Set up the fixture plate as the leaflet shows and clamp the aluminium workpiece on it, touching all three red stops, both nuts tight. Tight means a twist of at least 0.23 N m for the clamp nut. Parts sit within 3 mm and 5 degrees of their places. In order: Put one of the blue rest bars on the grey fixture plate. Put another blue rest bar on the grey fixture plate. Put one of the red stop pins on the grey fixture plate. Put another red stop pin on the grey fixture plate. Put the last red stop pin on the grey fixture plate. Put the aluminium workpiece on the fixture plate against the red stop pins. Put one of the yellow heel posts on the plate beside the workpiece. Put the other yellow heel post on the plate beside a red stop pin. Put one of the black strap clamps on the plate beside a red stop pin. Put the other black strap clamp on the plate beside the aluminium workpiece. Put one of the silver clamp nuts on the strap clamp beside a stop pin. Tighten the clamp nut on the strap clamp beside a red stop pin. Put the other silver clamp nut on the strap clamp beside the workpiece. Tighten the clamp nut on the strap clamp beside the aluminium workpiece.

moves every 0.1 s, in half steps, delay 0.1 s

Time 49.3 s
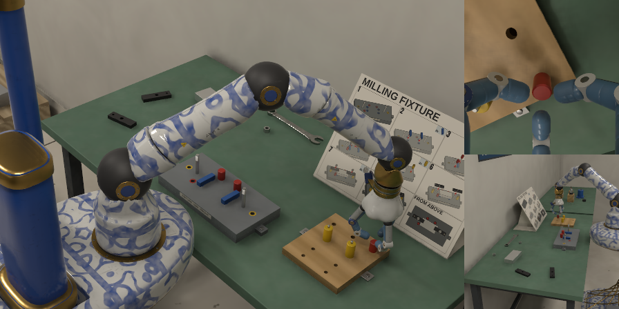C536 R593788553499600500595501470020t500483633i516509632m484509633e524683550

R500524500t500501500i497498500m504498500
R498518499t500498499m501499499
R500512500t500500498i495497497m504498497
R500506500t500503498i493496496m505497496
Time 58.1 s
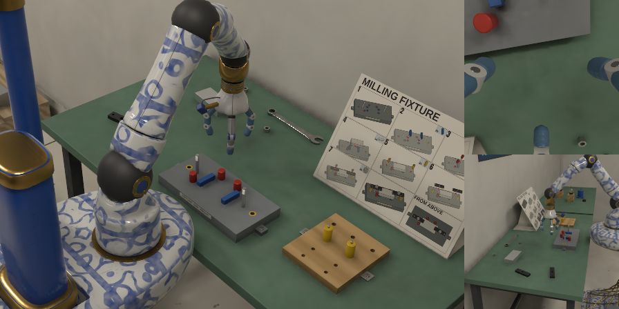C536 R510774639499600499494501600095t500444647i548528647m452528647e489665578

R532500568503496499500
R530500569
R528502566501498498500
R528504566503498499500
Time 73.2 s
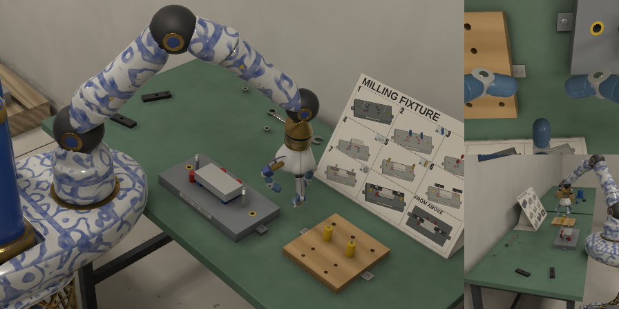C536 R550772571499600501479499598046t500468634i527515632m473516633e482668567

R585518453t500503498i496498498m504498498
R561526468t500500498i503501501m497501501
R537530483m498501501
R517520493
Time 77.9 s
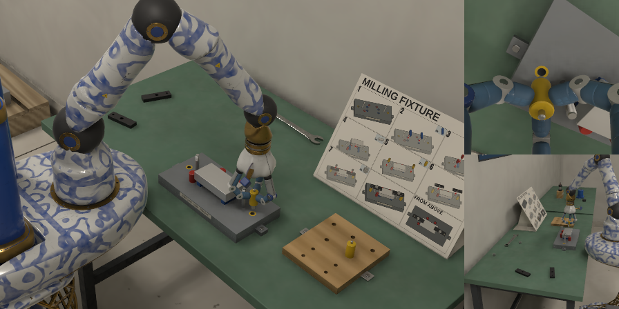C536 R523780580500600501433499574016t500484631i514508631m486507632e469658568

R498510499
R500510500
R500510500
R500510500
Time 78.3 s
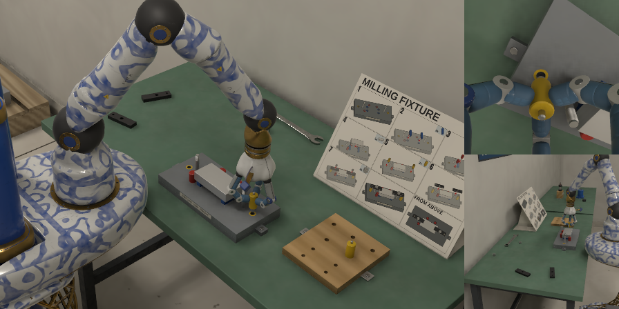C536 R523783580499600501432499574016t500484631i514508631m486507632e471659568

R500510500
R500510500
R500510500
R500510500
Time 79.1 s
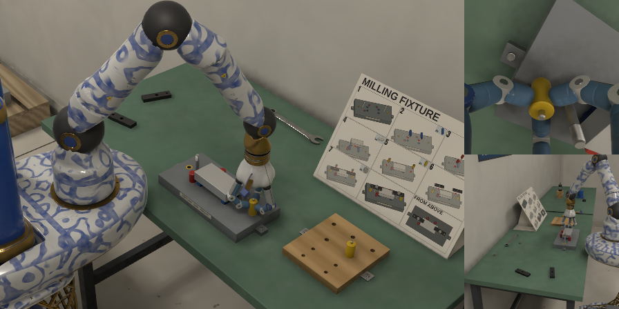C536 R523787580500600501432499574016t500484631i514508631m486507632e474661568

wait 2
Rt500502499i495498498m505498498
R500500500t500500501i499500500m501500500
R500498500t500499500i501500500m499500500
Rt500498500i501501500m499501500
Rt500498499i502501499m498501499
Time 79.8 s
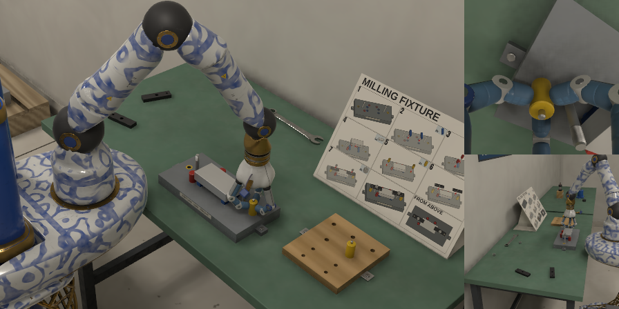C536 R523787580500600501432499574020t500481631i516509632m485508632e474661568

Rt500497499i502502499m498501499
Rt500496500i504503500m495503500
Rt500496501
R498496499i503502501m497502501
R500472500t500493501i506504501m494504501
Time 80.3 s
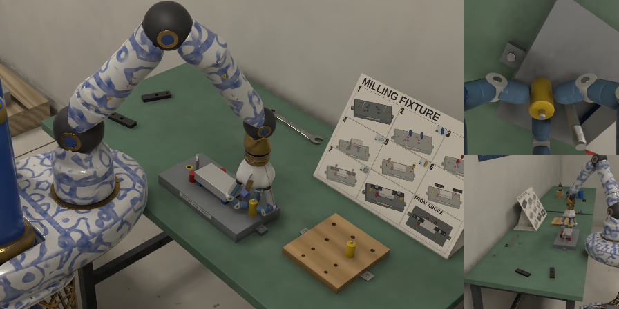C536 R523787580500600501432499574028t500478632i519511632m480511632e474661568

R506448496500504500500t500492501i507504501m493505501
R537444478499528502500
R572454461499556502500
R595474449499578502500
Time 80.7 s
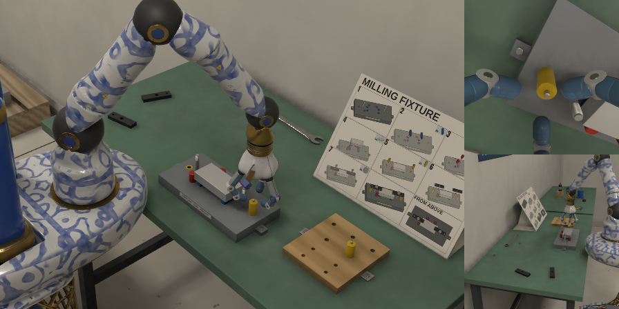C536 R531776576499600501450499587044t500470633i526515633m474516633e471659567

R599490444500590500500
R599498444498596499500
R597500444498598499500
R601502445498600499500
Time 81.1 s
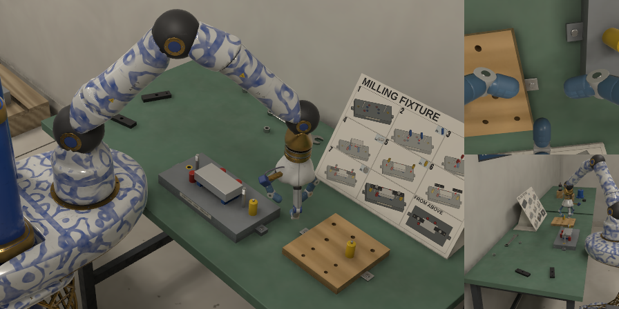C536 R552775564499600501518499598045t500469633i526515633m473516633e483669567

R601502443498598499500
R597504444498588499500
R586506451499574497500
R568514461499554497500
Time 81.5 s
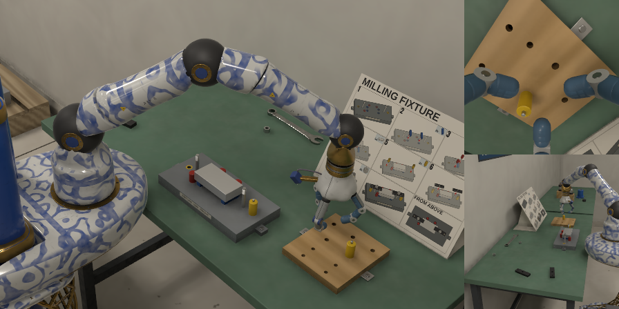C536 R570775553498600501570501571045t500469633i526515633m473516633e497687566

R547520473499536497500
R523514487499516497500
hold
hold
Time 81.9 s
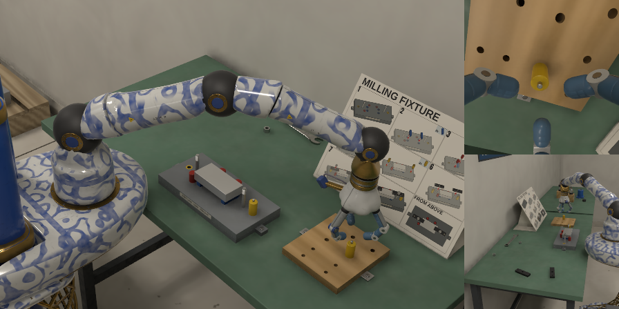C536 R579778549499600500584501553045t500469633i526515633m473516633e501697564

hold
hold
R500500500
R500502500
hold
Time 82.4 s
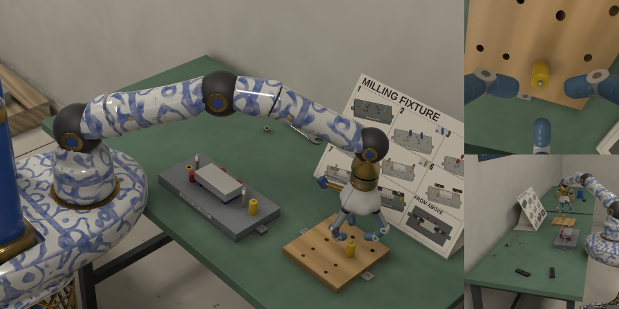C536 R579778549500600500584500554045t500469633i526515633m473516633e501696564

hold
R500500500
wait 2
R500512500t500504500i495497500m505497500
R499524497t500509500i490494500m510494500
R499534497t500509500i490494500m511493500
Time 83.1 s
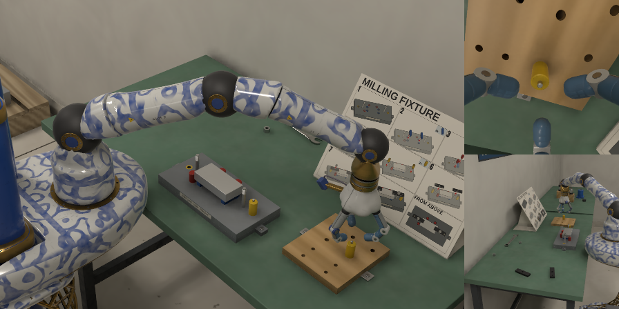C536 R579780549500600500584500554041t500471633i524514633m475515633e502698564

R499538497t500512500i490494500m510494500
R501538498i495497500m505497500
R500532500t500498500i498499499m502499499
R500522500t500498498i496498497m504497497
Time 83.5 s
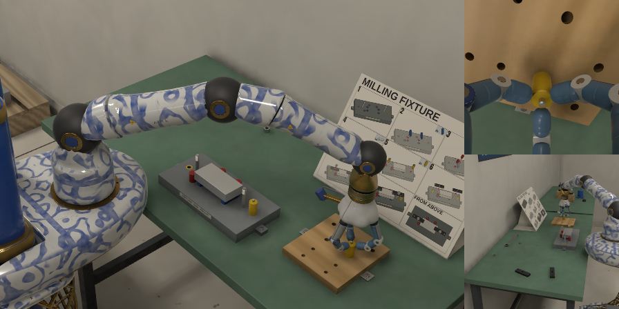C536 R579788548500600500584500554018t500482633i515509633m485509633e503701564

R500512500t500500498i494497496m506496496
R500506500t500503498i494496496m506496496
Rt500504498i493496496m507496496
Rt500504498i493496496m508496496
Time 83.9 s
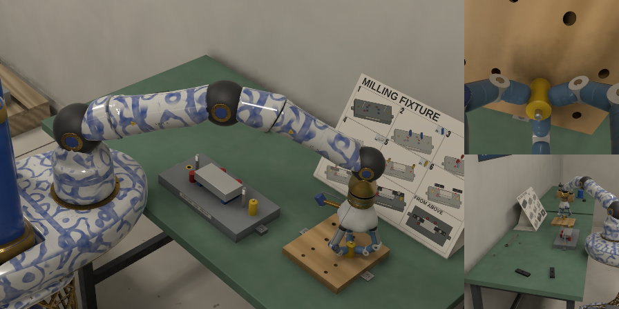C536 R579790548500600500584500554016t500481631i513507631m487507631e503702564

Rt500505498i492496496
Rm509496496
Rm509495495
Ri491495495
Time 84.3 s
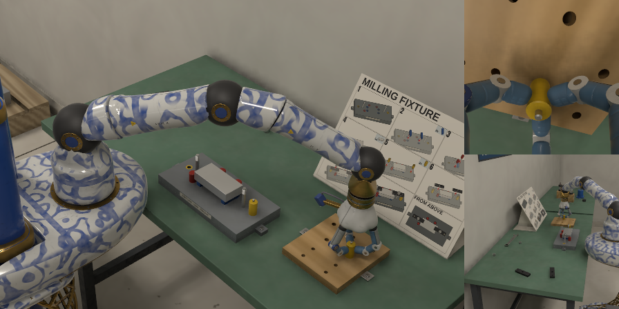C536 R579790548500600500584500554016t500482631i513507631m487507632e503702564

hold
R498496499
R498472499
R492446506t500504498i493496496m508496496
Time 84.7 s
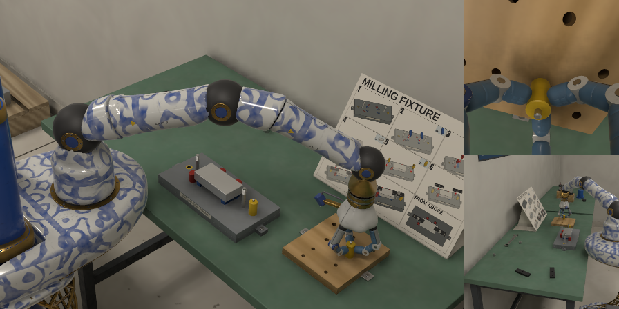C536 R579788548500600500584500554016t500481632i513507632m487507632e503700564

R470428532500496500500t500503498i494497497m507497496
R448428561500490500500
R432442583500486500500t500504497i493497495m507496495
R423460590499484502500t500505496i492496494m508496494
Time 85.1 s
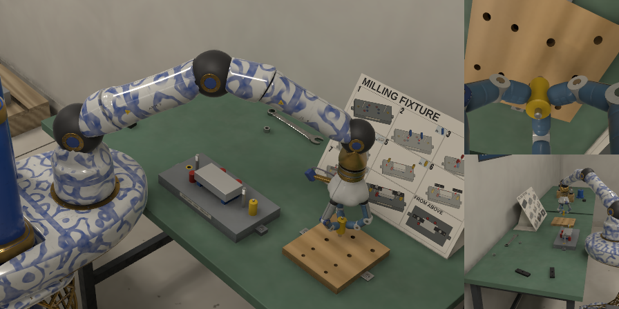C536 R567773562501600500580499560016t500481632i513507632m487507632e494681570

R418474595499482502500i491496494
R418482595499480502500t500505497
R418488595501480503500
R417492597501480503500
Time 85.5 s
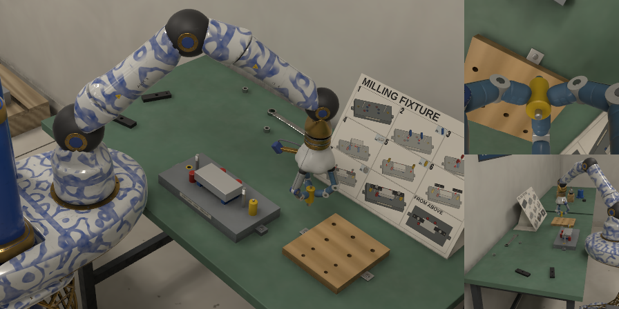C536 R549770582501600500571499571016t500481631i513507632m487507632e481666579

R417494597499478502500
R417496597499478502500
R418498595499480502500
R415498592499478502500
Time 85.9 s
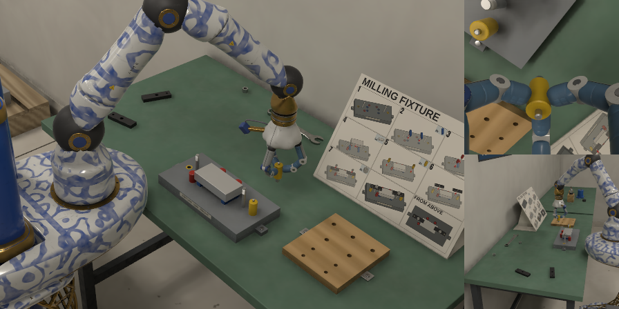C536 R532770603501600499558500581015t500481631i513507632m487507632e469658586

R411498589501478503500
R411498584501480503500
R404498580499480502500
R399498570499480502500
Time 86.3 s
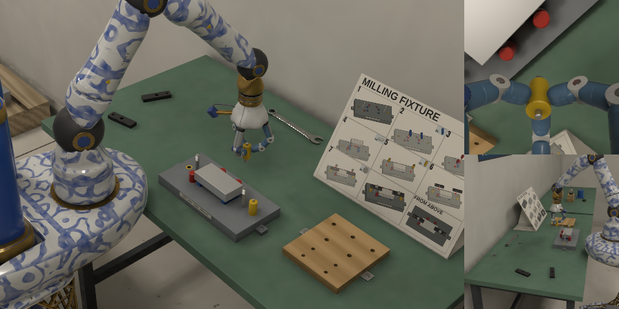C536 R511769620501600499545501589015t500481631i513507632m487507632e459653591

R390498552501482503500
R387502534501482503500
R393516511499484502500
R405532494499488502500
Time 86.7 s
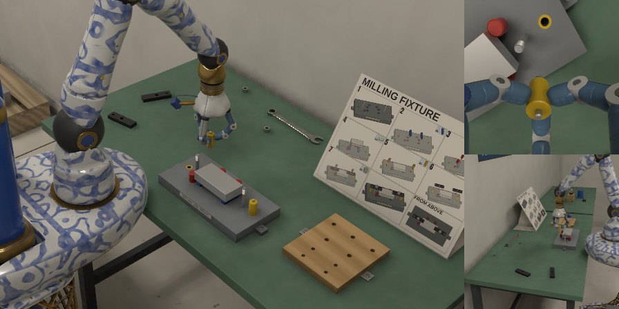C536 R490771626501600499535501594015t500481631i513507632m487507632e447649591

R442542491501492503500
R474544496501494503500
R492528497
R498508499
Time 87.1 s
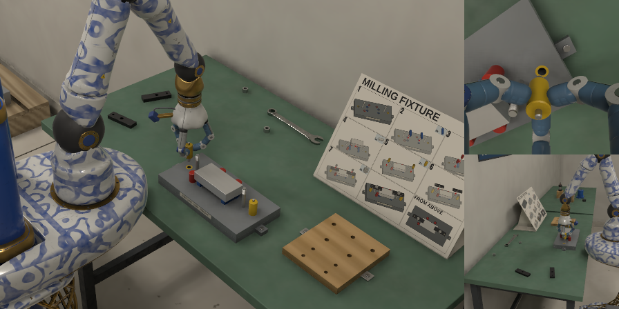C536 R482779625500600499530501595015t500481631i513507632m487507632e449650593

hold
hold
hold
R502502501
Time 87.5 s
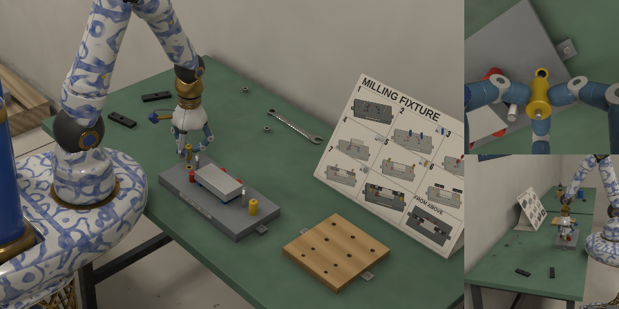C536 R482780625500600499530501595015t500481631i513507632m487507632e449650593

R501506503501500498500
R503510505
R501510503503500499500
R501508503
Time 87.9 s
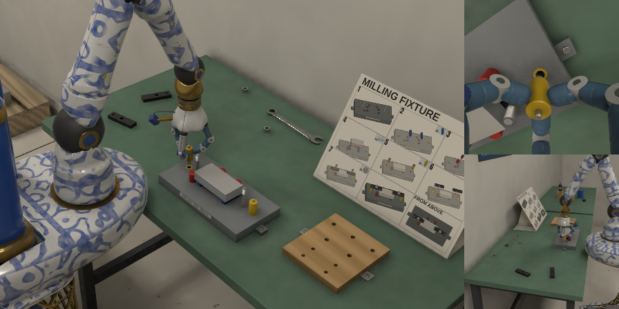C536 R482781626501600500530500595015t500481631i513507632m487507632e450651595

R500508500
R500510500
R500510500
R500508500
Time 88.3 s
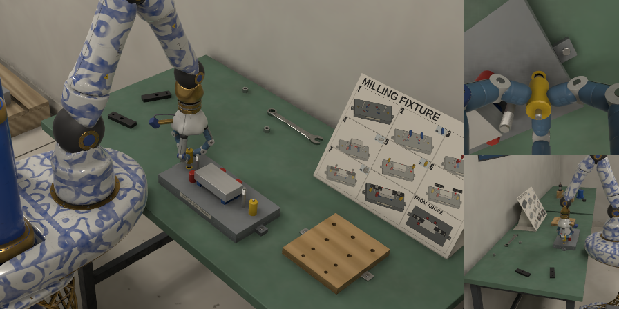C536 R483784626501600501530499595015t500481631i513507632m487507632e452652596

R500508500
R500510500
R500510500
R500510500
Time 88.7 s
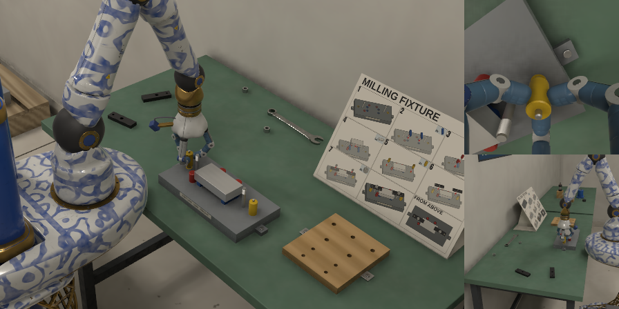C536 R483786626501600501530499595015t500481631i513507632m487507632e454653597

R500510500t500504498i492495494
R500508500
R500504500
hold
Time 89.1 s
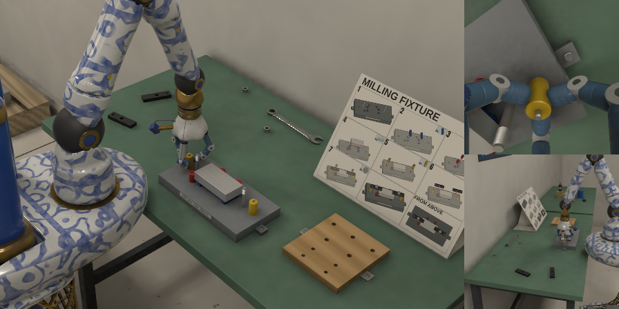C536 R483788626501600501530499595016t500481631i513507631m488507632e455653598

hold
Rt500502499i496498497m505498497
R501500498t500501500i499500500m501500500
R500498500t500499500i501500500m499500500
Rt500498500i501501500m498501500
R500500500t500497500i502501500
Rt500497500i502501500m498501500
Rt500496500i505503500m494504500
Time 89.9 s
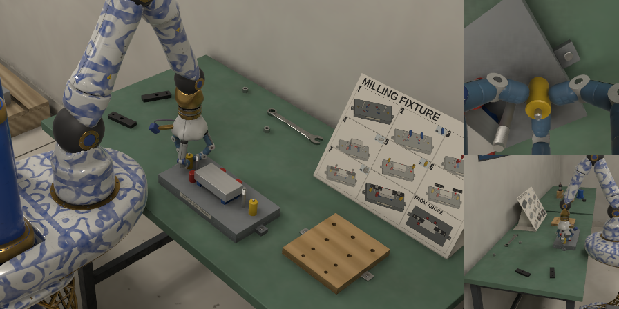C536 R483787626501600501530499595021t500478632i515508632m486508632e455653598

Rt500498500i505503500
Rt500500501i504503501
R500494500t500500501i503502501m497502501
R500470500t500495501i507504501m494504501
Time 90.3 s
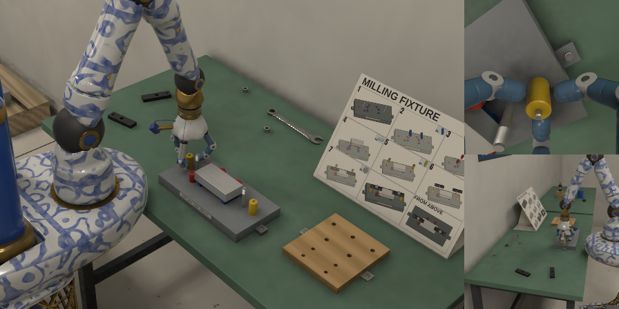C536 R483787626501600501530499595031t500476632i520511632m480511632e454653598

R494446506t500492500i508505500m493505500
R468448538500504500500i506504500m494504500
R440466573500508500500
R425486593500512500500
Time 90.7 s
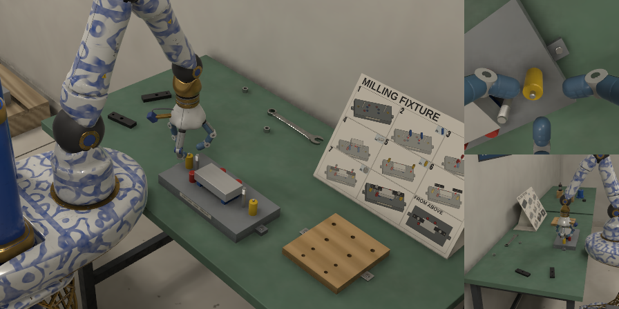C536 R476777634501600501533499594047t500468632i527515633m473516633e445649596

R422496596499514502500
R421502598499514502500
R421504598501514503500
R418506599501514503500
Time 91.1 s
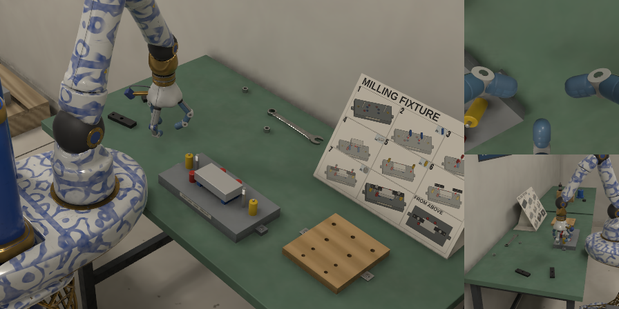C536 R461777652501600500542500591048t500468632i527516633m473516633e441652606

R419508597502514501500
R421514598502514501500
R422520596501514503500
R429530588501512503500
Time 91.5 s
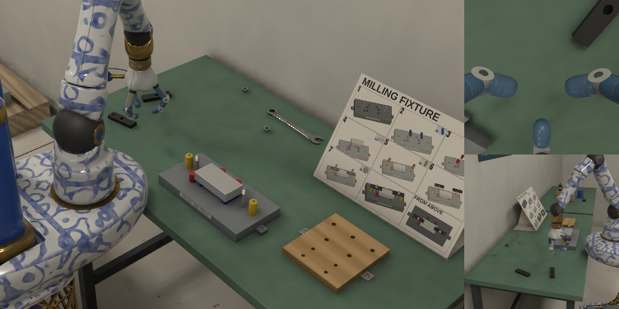C536 R444779674501600499551500586048t500468632i527516633m473516633e436658621

R436540578502510501500
R454548554502508501500
R475546530
R494528513
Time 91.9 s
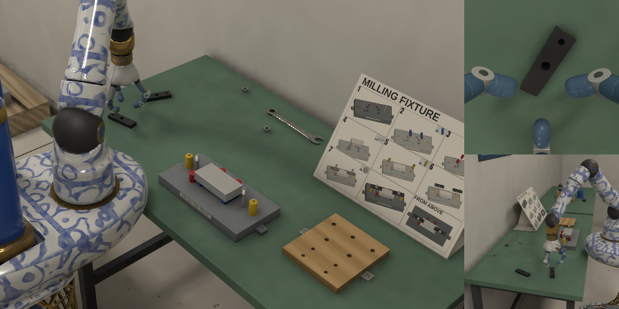C536 R432789688500600499557501582048t500468632i527516633m473516633e432667633

hold
hold
hold
R500510500
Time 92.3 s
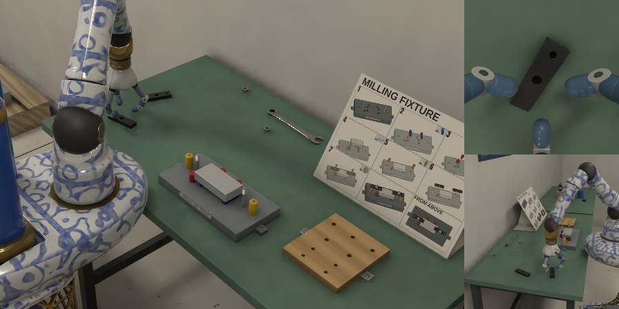C536 R432790689500600500557500582048t500468632i527516633m473516633e432668634

R500520500
R502526501
R502528501
R500528500
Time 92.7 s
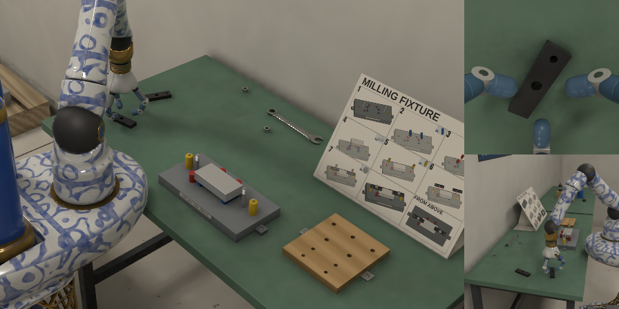C536 R432795689500600500557500582048t500468632i527516633m473516633e433671636

R500524500
R503516499
R503510499
hold
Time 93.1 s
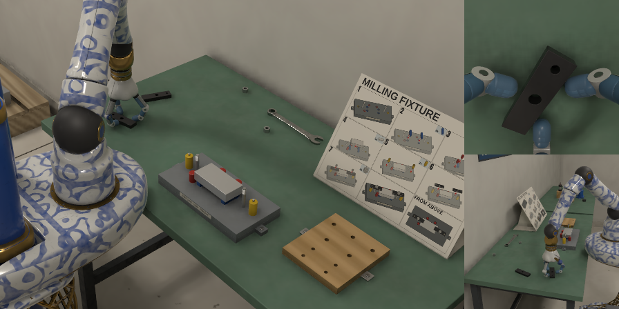C536 R432800689500600500557500582047t500468632i527516633m473516632e433673638

hold
Rt500503500i498499500m502499500
Rt500508500i493496500m507496500
Rt500502501i498499500m502498500
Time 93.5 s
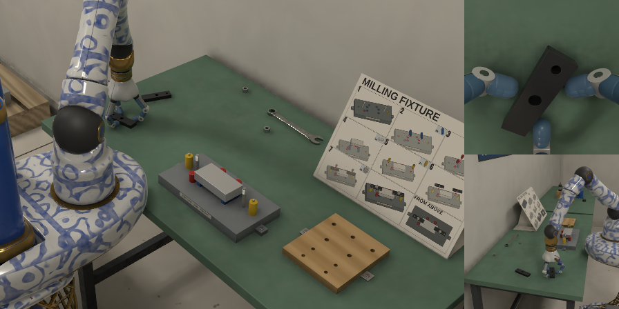C536 R432800689500600500557500582043t500471633i525515632m475515632e433673638

Rt500503499i495497499m505497499
Rt500504498i493496497m506496497
Rt500508496i490494495m510494495
Rt500507497m508495496
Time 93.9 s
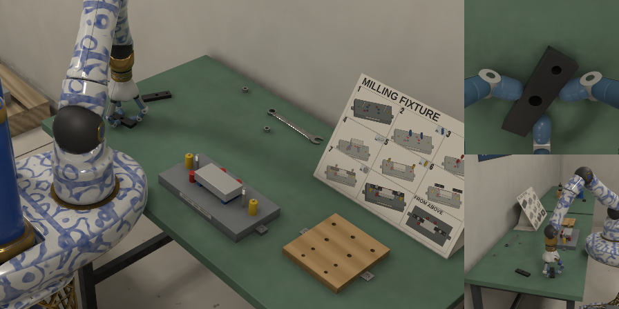C536 R432800689500600500557500582032t500474632i519512631m481512631e433673638

Rt500508497i495495497
Ri497495498m503495498
hold
Ri497494498
hold
R500500500i498494498m502494498
R500496500
R501472496
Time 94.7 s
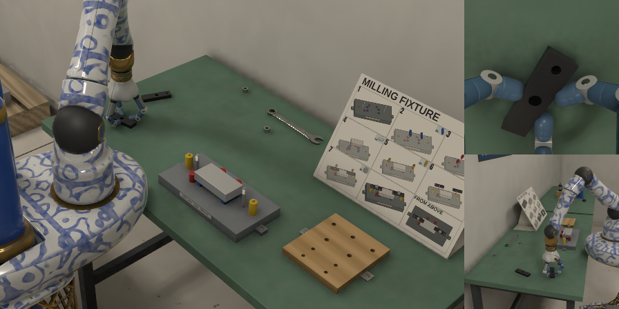C536 R432800689500600500557500582028t500474632i517512631m483512631e433673638

R508444490
R524422472500502500500i499493498m501493498
R544412451500504500500
R562422434500508500500
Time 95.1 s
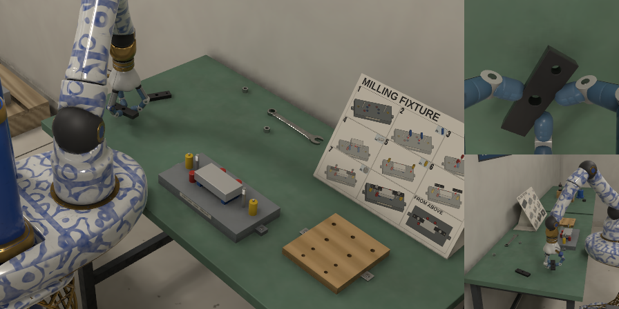C536 R437785683500600501558499581028t500474633i517512631m483512631e434663627

R572438423498508499500
R576456418497508501500
R580466413497510501500
R583474408498510499500t500508496i500493498m500493499
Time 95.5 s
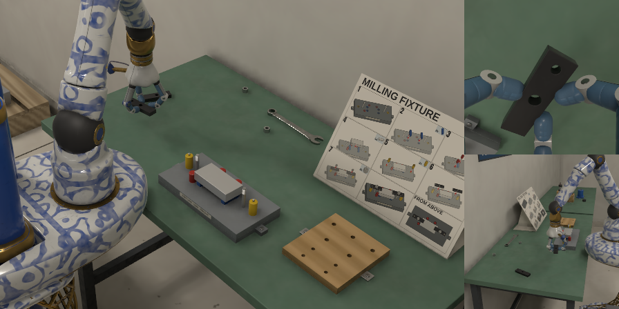C536 R453774666500600501564500577028t500474633i517512631m483512631e438653610

R581480409498510499500
R583484410498510499500
R585488410498510499500
R583492410498510499500
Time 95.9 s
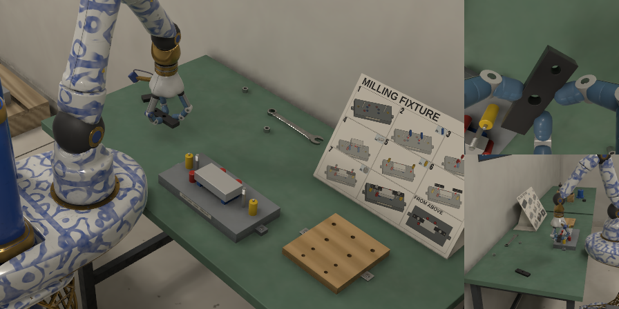C536 R471771646500600501569500572028t500474633i517511631m483511632e441649598

R583494410498508499500
R579496415498508499500
R571500425498508499500
R554510440
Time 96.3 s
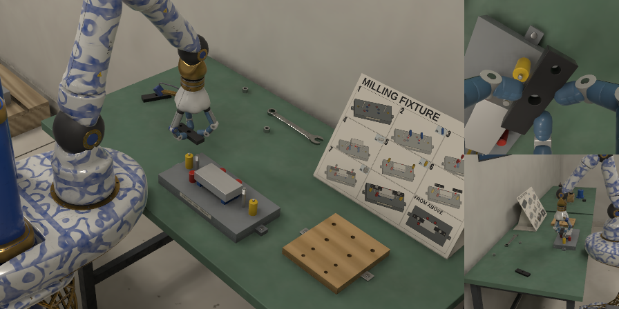C536 R489771626499600500574500568028t500474633i517511631m483511632e444648592

R536518461
R519514481499502497500
hold
hold
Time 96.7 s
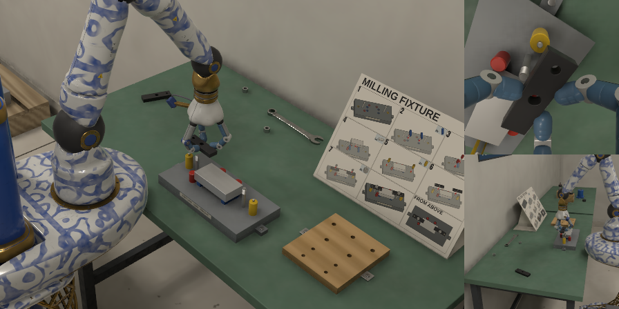C536 R492773622500600500574500567029t500474633i517511631m483511632e447649592

hold
R500500500
R497500497
R494502494501500498500
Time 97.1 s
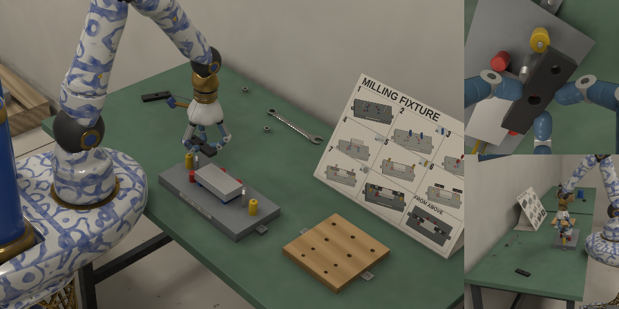C536 R492773622501600500574499567029t500474633i517511631m483511632e447649592

R492502493499500497500
R492504493499500497500
R494504494
R494504494499498497500
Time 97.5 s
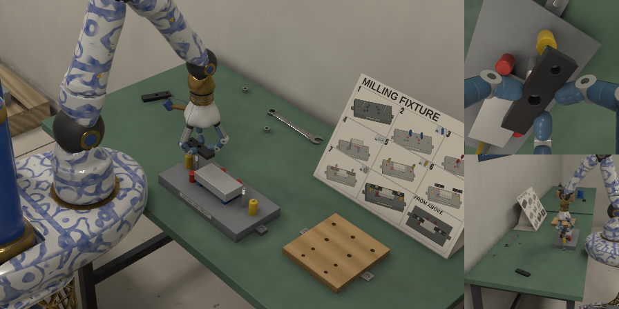C536 R490774620503600500574498567029t500474633i517511631m483511632e446649592

R494506494
R497508497501500498500t500509495
R498510499
R498510499
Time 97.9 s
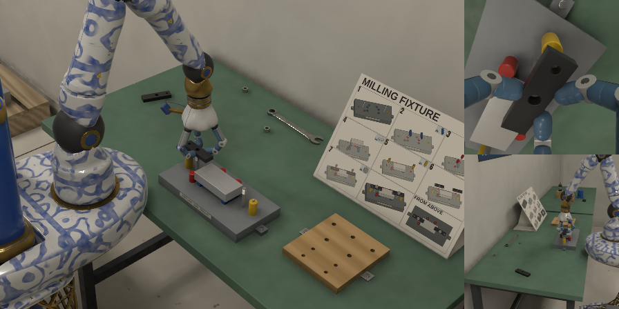C536 R490777620504600500574497567029t500474633i517511631m483511632e447649593

R500510500
R500508500
R500508500
R500510500
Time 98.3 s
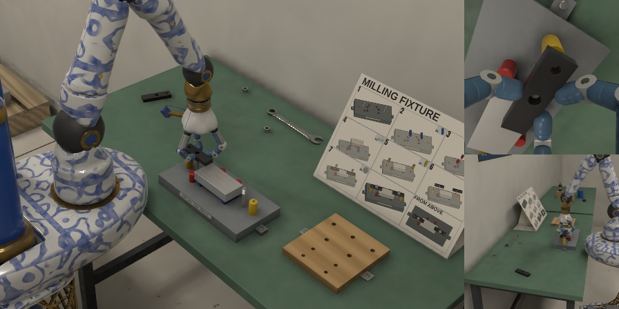C536 R490779620504600500574497567029t500474633i517511631m483511632e448650594

R500510500
R500510500
R500510500
R500508500
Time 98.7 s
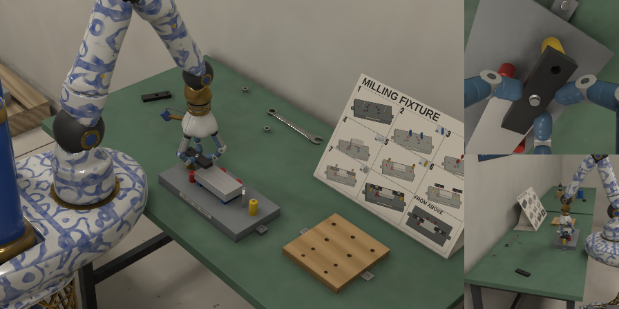C536 R490781620504600500574498567029t500474633i517511631m483511632e450651595

R500506500
R498506499
hold
R500498500
